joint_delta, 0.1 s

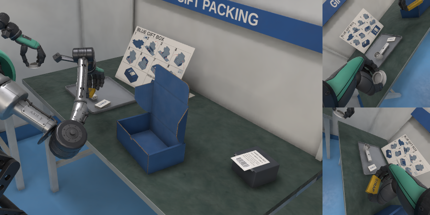R joints 32 52 -17 126 62 -83 8, 448 -188 173, 1 0 -100, 82 58 1, 54, tips 15 12 124, 21 81 125, 4 82 126, -12 76 122, -28 77 109. L joints 58 72 -49 126 73 -64 16, 450 196 172, 1 0 -100, -83 56 -1, 35, tips 14 -21 124, 22 -71 125, 4 -72 126, -12 -64 122, -28 -67 109. Torso joints 250. Base. Camera -360 -1157 817, 70 52 -49, 63 -78 6

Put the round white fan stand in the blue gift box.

R497502503495504503495486t501516498i499490499m500493499r500500500l500500500 L504491498497496492503485t501486497i499508498m500506498l500500500 B499497498
